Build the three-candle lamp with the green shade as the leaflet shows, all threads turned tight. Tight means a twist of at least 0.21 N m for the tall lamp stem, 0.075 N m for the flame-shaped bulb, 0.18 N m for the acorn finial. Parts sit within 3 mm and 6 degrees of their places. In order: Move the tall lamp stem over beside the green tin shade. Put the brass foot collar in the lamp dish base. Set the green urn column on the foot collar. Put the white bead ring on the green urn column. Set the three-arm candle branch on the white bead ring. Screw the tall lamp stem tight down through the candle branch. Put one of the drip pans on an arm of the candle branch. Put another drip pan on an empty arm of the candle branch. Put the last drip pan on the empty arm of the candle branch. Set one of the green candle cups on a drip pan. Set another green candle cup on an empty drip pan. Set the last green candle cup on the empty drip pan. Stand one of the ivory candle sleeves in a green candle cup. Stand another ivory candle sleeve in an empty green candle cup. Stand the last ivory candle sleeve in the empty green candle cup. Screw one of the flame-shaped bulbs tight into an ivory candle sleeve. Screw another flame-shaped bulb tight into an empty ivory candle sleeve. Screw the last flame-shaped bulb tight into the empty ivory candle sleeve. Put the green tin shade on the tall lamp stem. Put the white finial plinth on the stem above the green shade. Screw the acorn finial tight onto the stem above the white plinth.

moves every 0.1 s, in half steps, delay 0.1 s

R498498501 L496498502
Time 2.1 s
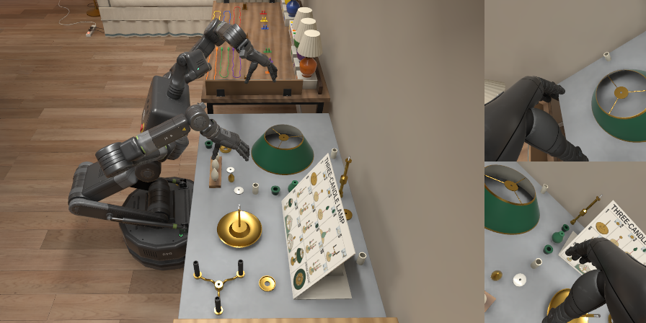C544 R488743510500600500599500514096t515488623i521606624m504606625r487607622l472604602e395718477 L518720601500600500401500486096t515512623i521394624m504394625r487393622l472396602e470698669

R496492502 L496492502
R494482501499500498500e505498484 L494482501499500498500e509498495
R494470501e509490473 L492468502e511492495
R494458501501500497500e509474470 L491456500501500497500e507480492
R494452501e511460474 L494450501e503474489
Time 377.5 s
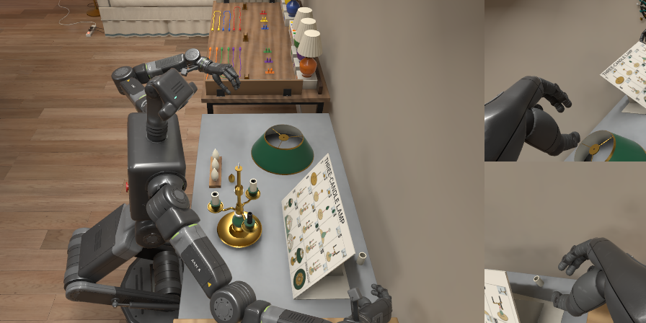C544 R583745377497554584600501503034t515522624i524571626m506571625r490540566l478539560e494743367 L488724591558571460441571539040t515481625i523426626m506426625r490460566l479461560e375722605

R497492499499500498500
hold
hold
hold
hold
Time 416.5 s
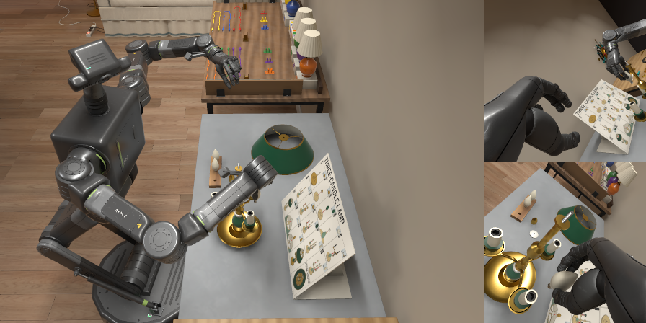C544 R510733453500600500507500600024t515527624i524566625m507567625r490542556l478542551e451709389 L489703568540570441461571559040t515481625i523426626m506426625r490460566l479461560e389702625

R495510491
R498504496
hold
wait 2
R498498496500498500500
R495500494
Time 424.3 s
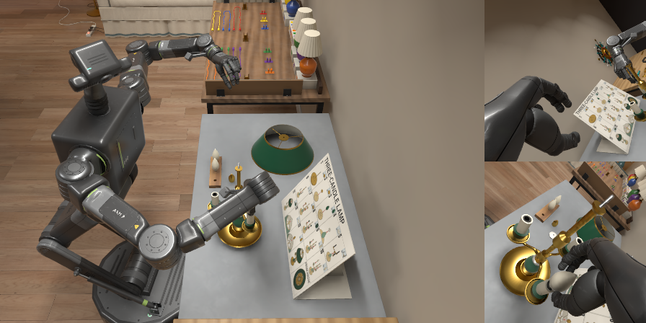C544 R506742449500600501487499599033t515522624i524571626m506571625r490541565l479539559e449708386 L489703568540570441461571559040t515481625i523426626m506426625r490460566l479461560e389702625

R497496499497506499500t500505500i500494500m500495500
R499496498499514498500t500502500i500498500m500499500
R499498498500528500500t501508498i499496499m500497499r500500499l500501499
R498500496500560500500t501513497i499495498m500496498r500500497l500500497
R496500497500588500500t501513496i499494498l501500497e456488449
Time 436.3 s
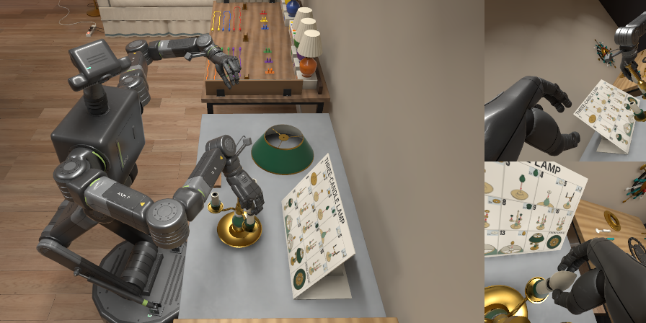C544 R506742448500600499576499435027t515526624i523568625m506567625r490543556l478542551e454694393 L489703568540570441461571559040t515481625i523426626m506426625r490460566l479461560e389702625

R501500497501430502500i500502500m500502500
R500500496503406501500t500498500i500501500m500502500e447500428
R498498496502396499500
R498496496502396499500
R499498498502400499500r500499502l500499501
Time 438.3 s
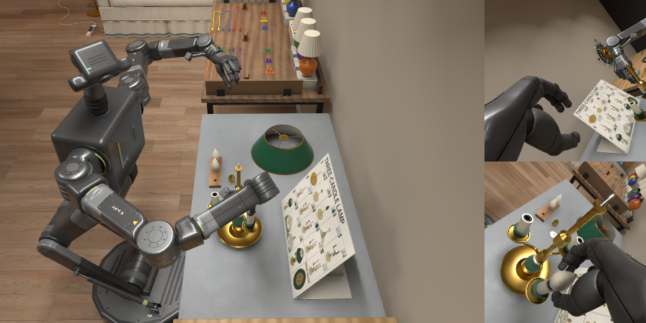C544 R506742448500600500487500599033t515523624i524571625m506571625r490540566l479539559e449703385 L489703568540570441461571559040t515481625i523426626m506426625r490460566l479461560e389702625

R496500497499514498500m500496500
R498500496500528500500t501505499m500498499
R498500496500558500500t502511497i499496499m500495498r500500497l500501498
R498500496500588500500t502514496i499494498m499493497l501500497e454482450
R496500497500598500500t501512497i499495498m499494498r500500497l501501497
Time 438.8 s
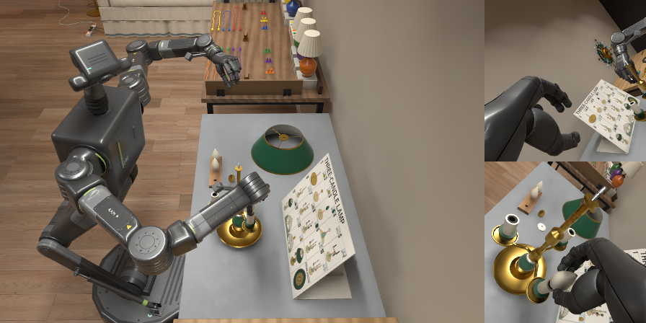C544 R506742448500600499520501598025t515527624i524567625m507567625r490540564l479539558e445703380 L489703568540570441461571558040t515481625i523426626m506426625r490460566l479461560e389702625

R497500499502592499500i499493498m500493498r500500497l501501498
R497498499499588498500r500500497l500500498
R497500499500586500500r500500497l500500498
R497500499500588500500
R497500499500594500500r500501497l500501498
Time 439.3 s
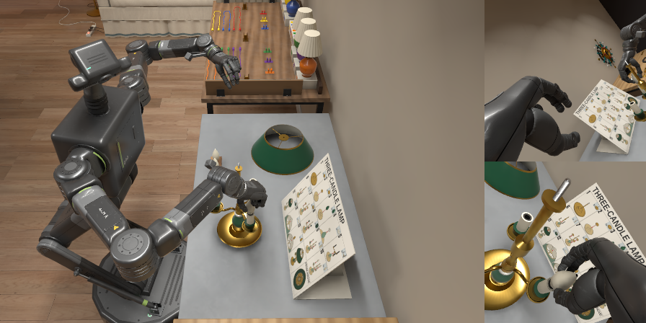C544 R506742448500600500585500552024t514528624i523567625m507567625r490540560l479540554e437697372 L489703568540570441461571558040t515481625i523426626m506426625r490460566l479461560e389702625

R499500498500598500500
R499500498500602500500t502510498l500501498
R499500498498608501500i499494499r499501498l500501498
R499500498498608501500
R499500498498602501500e556490579
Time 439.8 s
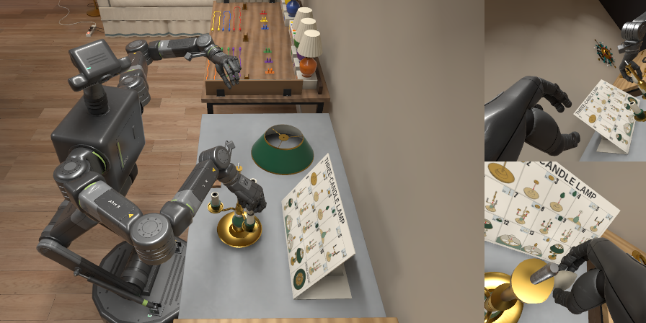C544 R506742448500600501594500465024t515528624i524567625m507567625r490541557l478541551e447695382 L489703568540570441461571559040t515481625i523426626m506426625r490460566l479461560e389702625

R497500499497564499500t501509498m499495498r500502499
Rt501508498i500495499
R499498498498504501500i500496499
Rt501507499m500496499
hold
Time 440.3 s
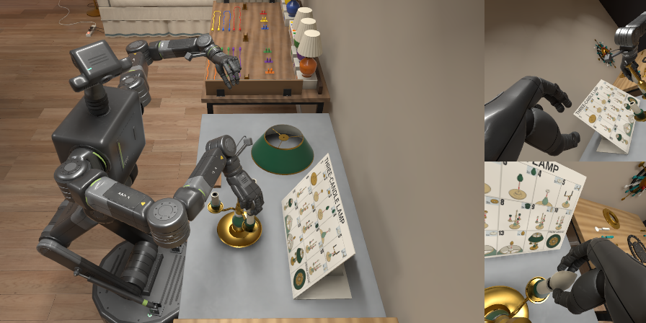C544 R506742449501600500574499432024t515527624i524567625m506566625r490543556l478542551e454694393 L489703568540570441461571559040t515481625i523426626m506426625r490460566l479461560e389702625

R499500498t500504499i499498499m500498499
R499500498500498500500t500500499i500499500m500500499
R499500498501490502500t500499500i500501500m500501500e495490496
R498500496501480502500t500498500i500502500m500502500
R498498496503456501500t500498500i500502500m500502500
R499500498503426501500t500498500i500502500m500503500
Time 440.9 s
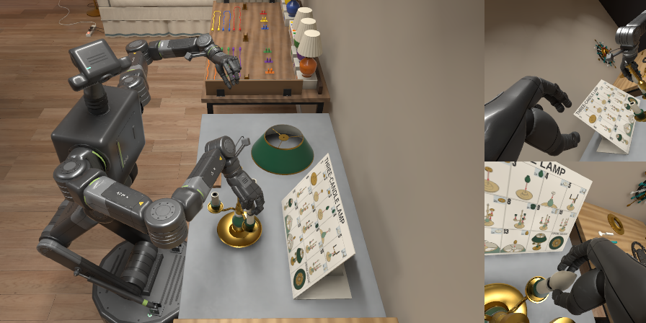C544 R506743449499600500581500441028t515525624i524569625m506568625r490543556l478542551e453692392 L489703568540570441461571558040t515481625i523426626m506426625r490460566l479461560e389702625

R501498497500404500500i500502500m500502500
R501498497500394500500r500498502l500499501e446508434
R499498498502394499500t500499500r500499504l500499503
R499498498502400499500r500498507l501497504e454498454
R501498497502408499500t500499500l501499505
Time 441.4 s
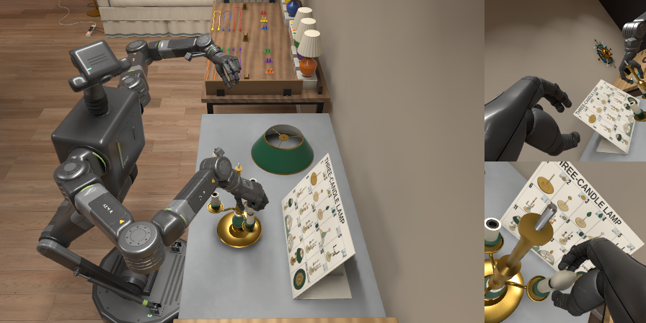C544 R505743448499600499597501524032t515524624i524571625m506571625r490542559l478540553e441694376 L489703568540570441461571559040t515481625i523426626m506426625r490460566l479461560e389702625

R502496499503412501500r500500504
R501498497503414501500r500500502l500500503
R503498496502412499500r500500502
R502500499502412499500l500500502e525548523
R500500500502410499500r500500502
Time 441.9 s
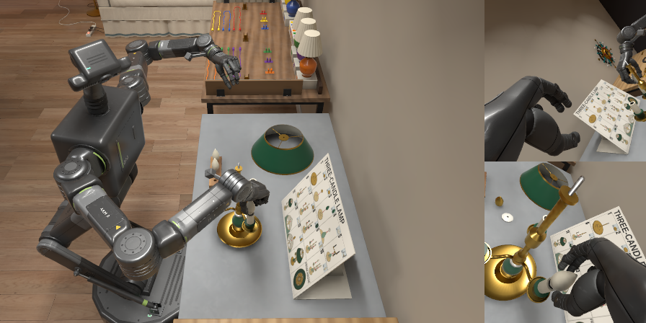C544 R506742448499600499557501582033t515523624i524571625m506571625r490541564l479539558e439697374 L489703568540570441461571558040t515481625i523426626m506426625r490460566l479461560e389702625

R499500498503402501500r500499501
R499496498502410499500r500499501
R500498500502448499500
hold
hold
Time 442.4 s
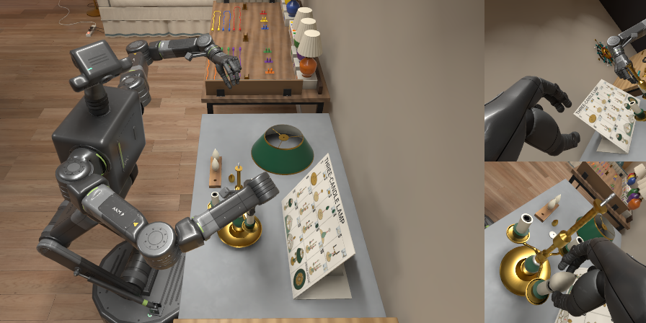C544 R506742449499600501487499599033t515523624i524571625m506571625r490540566l478539559e448705384 L489703568540570441461571558040t515481625i523426626m506426625r490460566l479461560e389702625

hold
hold
hold
R499498498497502499500t500504500i500495500m500496500
R499498498497506499500
R499498498499514498500t500504500i500495500m500496500
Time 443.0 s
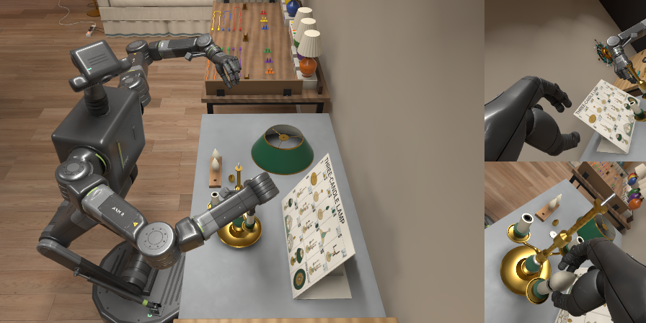C544 R506742448500600500488500599032t515524624i524570625m506570625r490540566l478539559e449705384 L489703568540570441461571559040t515481625i523426626m506426625r490460566l479461560e389702625

R497500499500528500500t500505499i499498499r500500499
R496500497500558500500t501513496i499495498m500496498r500500497l501500498
R498500496500586500500t502518495i499493498m500494497
R498500496501596497500t503516496r500500497l501500497
R497498499501592497500i499491498m500493498r500500497
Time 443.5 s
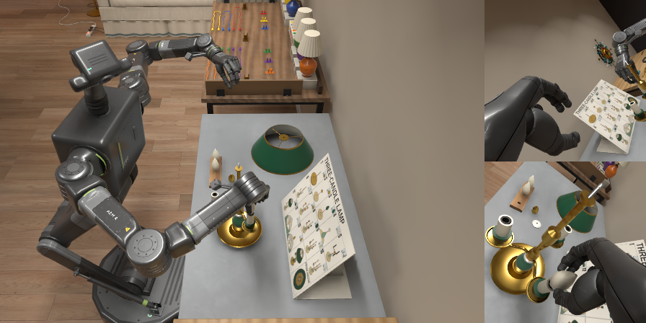C544 R506743448500600499520501598024t514527624i524567625m506567625r490540564l479539558e442704377 L489703568540570441461571558040t515481625i523426626m506426625r490460566l479461560e389702625

R497500499502588499500r500500497l500500498
R498500501503590501500t502513497r500500497l500500498
R498500501500592500500t502512497i498493498m500494498r500500497l500501498
R498500501500596500500t502511497l500501498
R498500501500600500500t503510498i499494499m500495499r500501498l500501498
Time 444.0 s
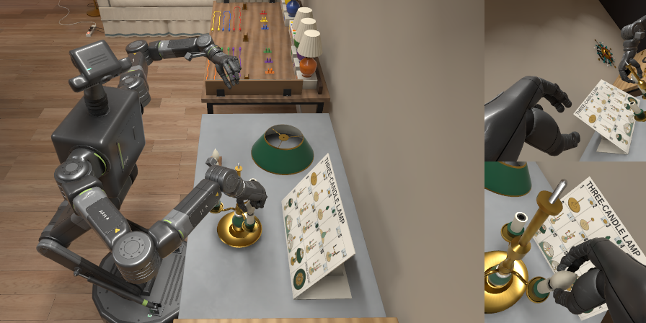C544 R506743448500600500585500552024t514528624i524567625m506566625r490540560l479539555e438699373 L489703568540570441461571559040t515481625i523426626m506426625r490460566l479461560e389702625

R500500500500604500500r500501498l500501498
R500500500500606500500t503509498i499494499m500495498
R500500500498608501500i499495499r499501499l500501499e561492579
R500500500498598501500t503508498i499496499m500496498l500501499e553472576
R500500500498562501500t503507498m500497499r500501499
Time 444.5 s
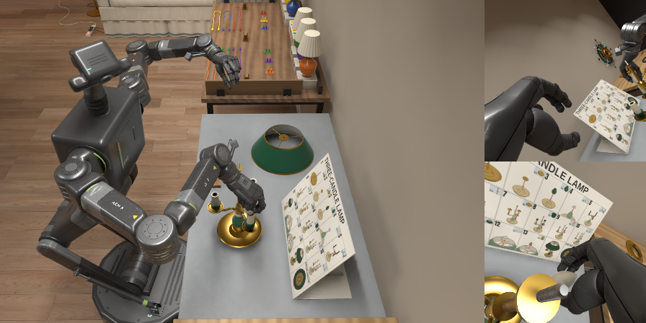C544 R506743449500600500589500455024t514527624i524567625m506566625r490541557l478541552e451698387 L489703568540570441461571559040t515481625i523426626m506426625r490460566l479461560e389702625

R499500498r500502499
hold
Rt503509498i499495499m500496499
Rt502510498
Rt501505499i500498499m500498499
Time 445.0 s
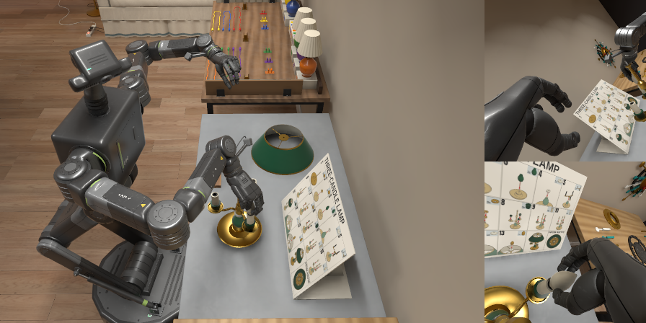C544 R506743449501600500574499433025t515527624i524567625m506566625r490543556l478542551e454695393 L489703568540570441461571559040t515481625i523426626m506426625r490460566l479461560e389702625

R499500498500498500500t500499500i501500500m500501500
R499500498500490500500i500501500m500501500
R499500498501480502500t500498500i500502500m500502500
R499498498499460503500t500498500i499502500m500502500e481492472
R498498496501436502500t500498500m500502500
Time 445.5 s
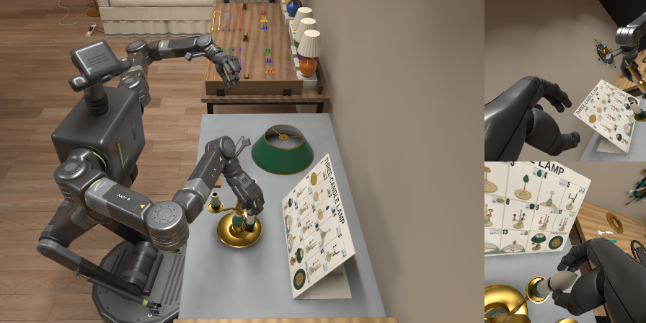C544 R506743449500600500579500438028t515526624i524569625m506568625r490543556l478542551e454695392 L489703568540570441461571558040t515481625i523426626m506426625r490460566l479461560e389702625

R498498496501422502500t500499500i500501500
R498500496501416502500t500499500i500501500m500501500r500499502l500499501e455504442
R501498497502414499500i500501500r500500503
R501498497502416499500r500499504l501497503
R501498497502438499500m500501500l501498506
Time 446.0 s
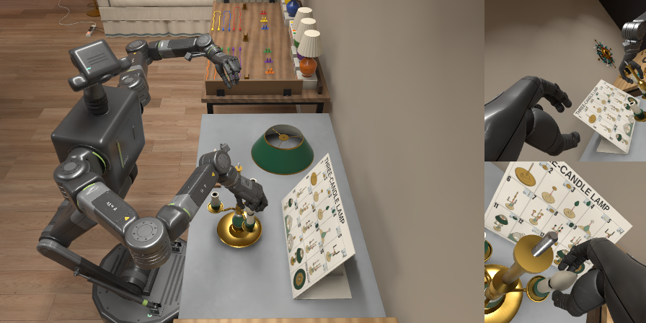C544 R506743448499600499600501502031t515524624i523570625m506570625r490542558l478541552e443695378 L489703568540570441461571559040t515481625i523426626m506426625r490460566l479461560e389702625

R501498497502470499500t500499500r500497504l500500504
Rr500498504l500500503
Rl501499502
Rr500500502l501499503
Rt500502501i500496500m500497501r500500503
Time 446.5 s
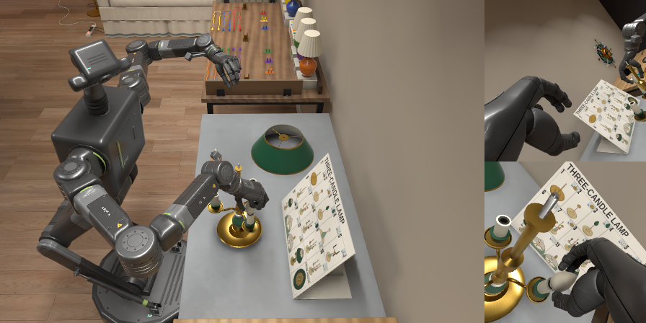C544 R506743449500600499596501530033t515523624i523571625m506571625r490540564l479539558e440696374 L489703568540570441461571558040t515481625i523426626m506426625r490460566l479461560e389702625

R498500496t500503501i500495500m500496501
Rt500504500i500495500m500495500
R499500498500502500500t500505500i500499500m500495500
R499500498500504500500t501505499i500497499m500497499
R497500499500512500500t501513497i499493498m500494497r500501498l500501498
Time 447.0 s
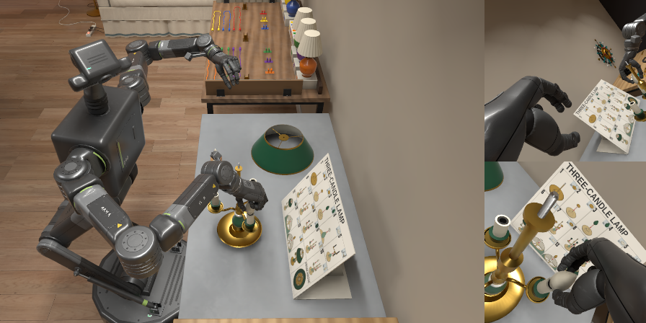C544 R506743448500600499596501528026t515526625i524568626m506567626r490540566l479539560e440697374 L489703568540570441461571558040t515481625i523426626m506426625r490460566l479461560e389702625

R497500499500522500500t502517495i499491497m500492496r500500497l501500497e509490509
R499498498500528500500t502515496i499491498r500500497l501500497
R499498498500528500500t502516496i499491498m500491497r500500497l501500497
R499498498500528500500t502513496i499492498m500493497r500500497
R499498498500528500500r500500497l500500498
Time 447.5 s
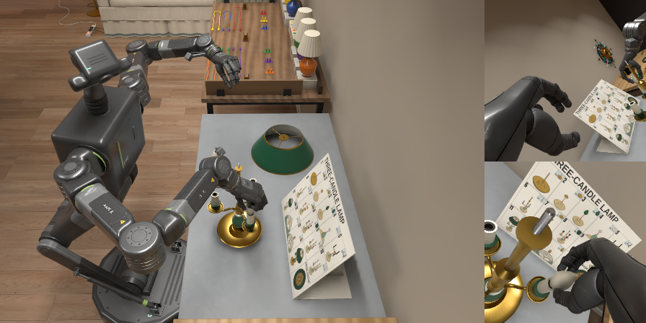C544 R506743448499600500600501508024t514528624i524567625m506566625r490540562l479539556e442695376 L489703568540570441461571559040t515481625i523426626m506426625r490460566l479461560e389702625

R499498498500530500500r500500497l500500498
R499498498500530500500m500493498l500500498
R499498498500528500500r500501497l500501498
R499498498500528500500
R499498498500528500500
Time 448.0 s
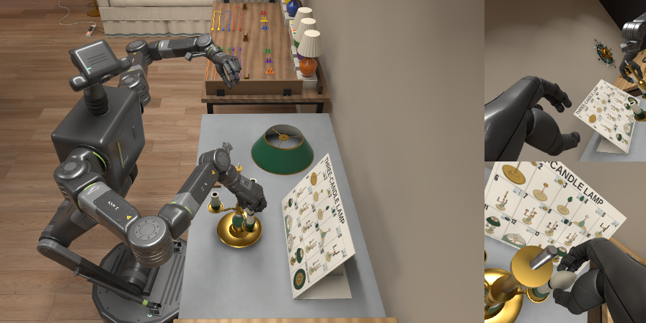C544 R506743448499600500598501482024t515528624i524566625m506566625r491540558l479540553e446695381 L489703568540570441461571559040t515481625i523426626m506426625r490460566l479461560e389702625

R499498498500526500500r499501499l500501499e515490520
R499498498500516500500
hold
Rr500502499l500501499
hold
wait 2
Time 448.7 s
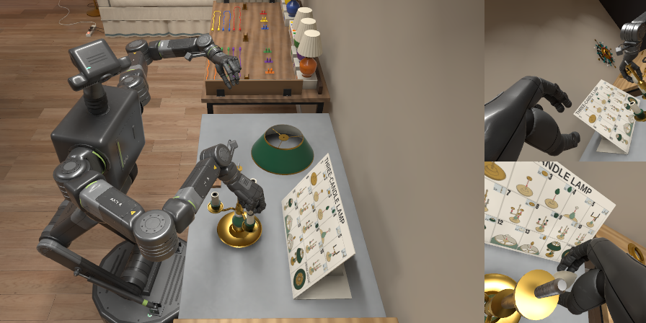C544 R506743448499600500595500467024t515527624i524566625m506566625r490543556l478542551e448694384 L489703568540570441461571559040t515481625i523426626m506426625r490460566l479461560e389702625

hold
R497498499
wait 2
R497496499501498502500t502510498i499495499m500495498
R497496499501494502500t501503500i500498500m500499500
R499498498500486500500t500499500i500501500m500501500
R499498498500474500500t500499500i500501500m500501500
R498498496500456500500t500498500i500502500m500502500
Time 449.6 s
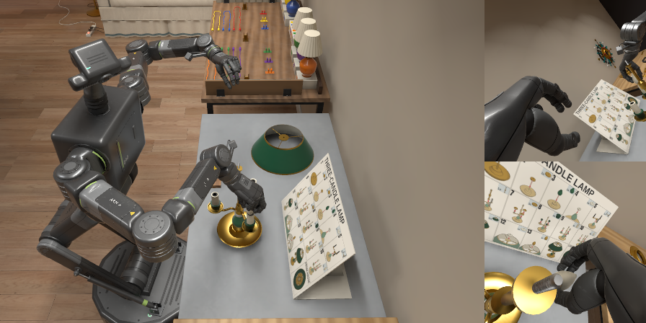C544 R506743448499600500596501472026t515527624i525568626m506567626r490543556l478542551e448694383 L489703568540570441461571559040t515481625i523426626m506426625r490460566l479461560e389702625

R498498496502440499500t500498500i500502500m500502500
R498498496502432499500t500495500i500504500m500505500r500499502l500499501
R501498497502434499500r500498504l500498504
R501498497502456499500i499503500r500499503l501497504
Rr500499506l501499505
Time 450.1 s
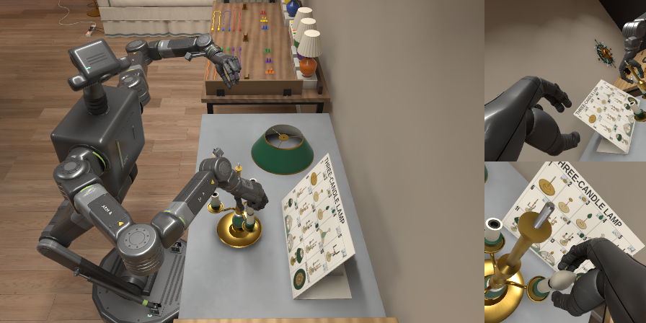C544 R506742448499600500597501523035t515522624i525572626m506572626r490542558l478541552e440696375 L489703568540570441461571559040t515481625i523426626m506426625r490460566l479461560e389702625

Rt500499500
Rr500499505l500500503
Rr500500502
R501500497t500505500i500494500m500494500r500500502l500499502
R502500499
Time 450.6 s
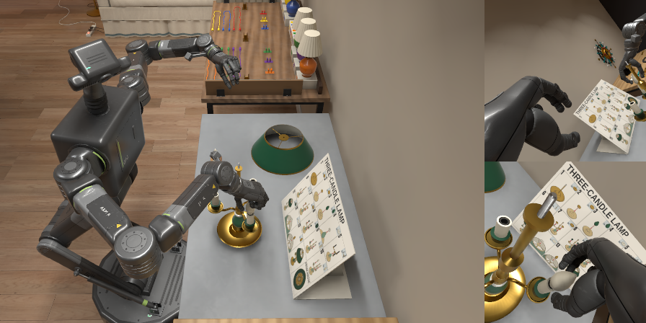C544 R506742448499600500595500530038t515521624i524573626m506573626r490540565l478539558e439697374 L489703568540570441461571558040t515481625i523426626m506426625r490460566l479461560e389702625

Ri500494499m500494499
Rt500504500i500494499m500494499
R501498497500508500500t500504500e505490504
R501498497500518500500t500505499i500498500m500498499
R499500498500524500500t502516495i499494498m500494497r500500498l501501498
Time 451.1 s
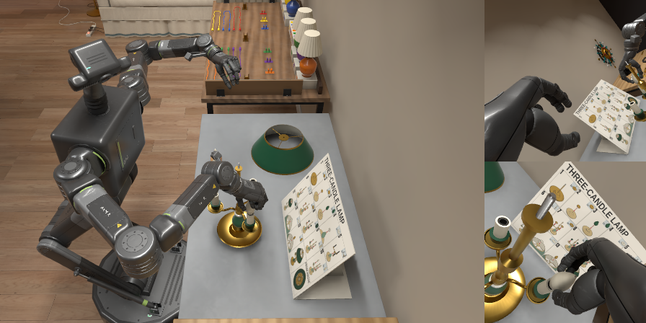C544 R506742448499600500596500528025t515525625i524566625m506566625r490540566l478539559e440696374 L489703568540570441461571558040t515481625i523426626m506426625r490460566l479461560e389702625

R499500498500528500500t503526491i498489496m499489495r500500497
R499498498500528500500t503524492l501501497
R501498497500528500500i498488497m499488496r500500497
R501498497500528500500m500489496r500500497l500500498
R501498497500530500500i499489497l500500498
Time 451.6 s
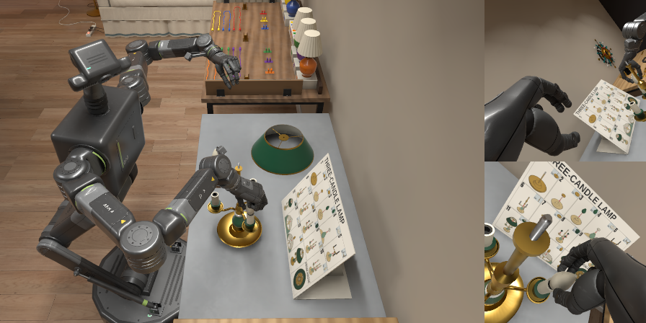C544 R506742449499600501600501504022t515528624i524565625m506565625r490540563l479540556e443695377 L489703568540570441461571559040t515481625i523426626m506426625r490460566l479461560e389702625

R499498498500530500500t502521494i499490497m500491497r500500497l500500498
R499498498500528500500t502519494i499491497l500501498
R499498498498528501500t501517495i498492498m500492497r500501497l500501498e517490520
R499500498498528501500t501516495i498493498l500501498
R499498498500522500500t501515496m500493497r500501498l500501498
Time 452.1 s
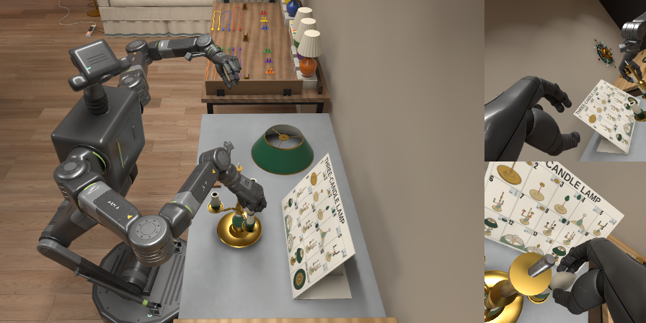C544 R506742448499600501598501478022t515528624i524565625m506565625r490541559l478541553e447694382 L489703568540570441461571559040t515481625i523426626m506426625r490460566l479461560e389702625

R499498498500512500500t502514496i499493498m500493498
Rr499501499
hold
hold
R499500498500496500500t500507499i499497499m500497499
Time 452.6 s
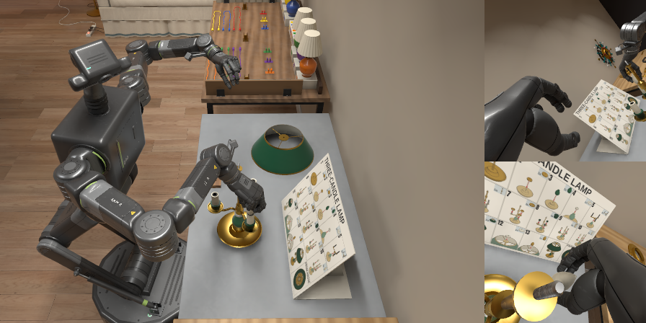C544 R506742448500600500595500468023t515527624i524565625m507565625r490542556l478542551e448694384 L489703568540570441461571559040t515481625i523426626m506426625r490460566l479461560e389702625

R499500498500494500500t499500500i499500500m500499500r501500500
R499500498500486500500t500499500i500501500m500501500
R499500498500474500500t500499500i500502500m500502500
R499502498502456499500t500498500i500502500m500503500
R498502496502440499500t500498500i500503500m500503500
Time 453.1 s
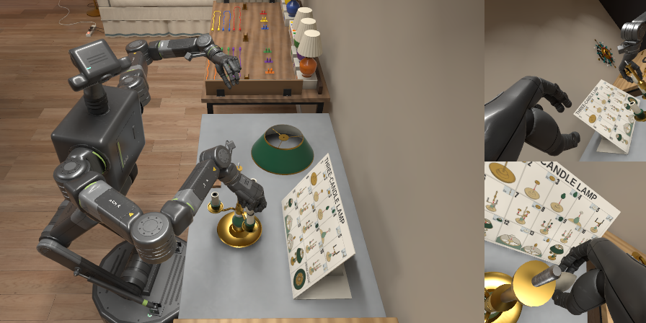C544 R506742449500600500597500475026t515525624i524566625m507566626r491542556l478542551e447694382 L489703568540570441461571558040t515481625i523426626m506426625r490460566l479461560e389702625

R500500496500432500500t500494500i500505500m500507500r499500503l500499503e465502462
R501498497500434500500t500496500m500505500r499499504
R501496497502458499500t500498500i500503500r500497504l501498506
Rr500499505
Rr500500504l500500503
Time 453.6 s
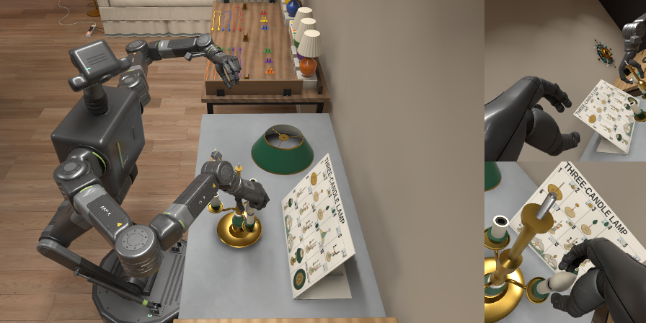C544 R506743448500600500596500529038t515520624i524572625m507573626r490541560l478540555e439696374 L489703568540570441461571559040t515481625i523426626m506426625r490460566l479461560e389702625

Rr500501503l500500502
Rr500500502l500500502
Rr500500502
R499500498
R499502498
hold
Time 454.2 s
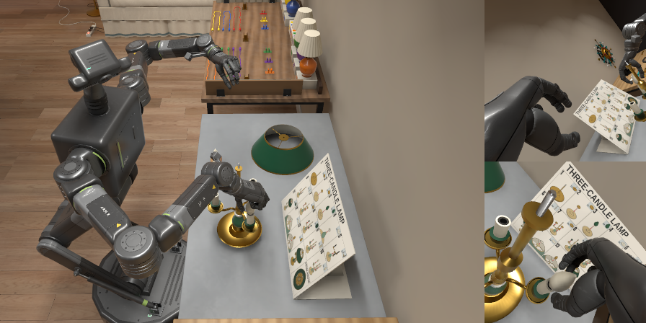C544 R506743448500600500595500530038t515520624i524573625m507573626r490540566l478539559e439696374 L489703568540570441461571559040t515481625i523426626m506426625r490460566l479461560e389702625

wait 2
Rt500505500i500495500m500494500
hold
Rt500505500i500495500m500494500
R499498498500502500500t500504500i500495500m500494500
R499498498500512500500t500504499i500498499m500497499
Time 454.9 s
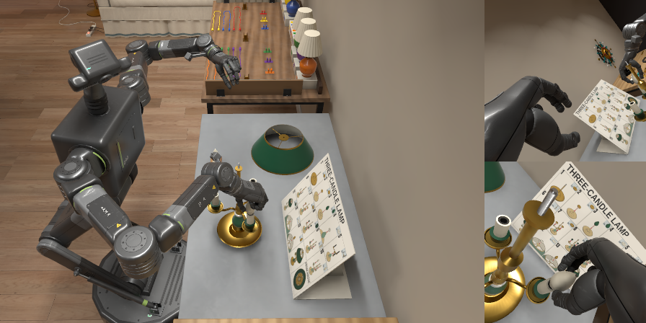C544 R506743448500600500595500530028t515525624i524568625m507568626r490540566l478539559e439696374 L489703568540570441461571559040t515481625i523426626m506426625r490460566l479461560e389702625

R500498500500522500500t501516496i499493498m499492497r500500498l500500498
R498500501500526500500t502526491i498488496m499488494r500500497
R499498498500528500500t503526491l501500497
R499498498500528500500i499487497m500487495r500500497
R499498498499530498500t504524492r500500497l501501498
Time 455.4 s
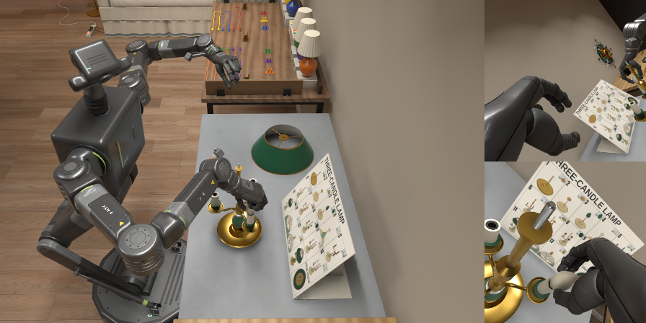C544 R506743448500600500599500512023t514528624i523566625m506566625r490540563l479540557e441696376 L489703568540570441461571559040t515481625i523426626m506426625r490460566l479461560e389702625

R499498498500530500500t504523492i498488496l501501498e515490517
R499498498500528500500t504521494i498490497m499489496r500500497l500500498
R499498498500528500500t504519494i498491497m499490496l500500498
R499498498500528500500t504518495i498492498m499491497r500501497l500500498
R499498498500528500500t504516496m500492497l500501498
